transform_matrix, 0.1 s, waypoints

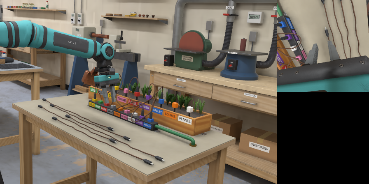R 704 -159 139, 2 -23 -97, -96 27 -8, 29. Camera -398 -1068 505, 81 55 -22, 57 -82 6
matrix: -0.284 -0.959 0.020 0.704 -0.934 0.272 -0.230 -0.159 0.216 -0.084 -0.973 0.139; gripper: 0.029

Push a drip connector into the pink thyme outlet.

matrix: -0.212 -0.976 -0.041 0.694 -0.925 0.214 -0.315 -0.159 0.316 -0.029 -0.948 0.074
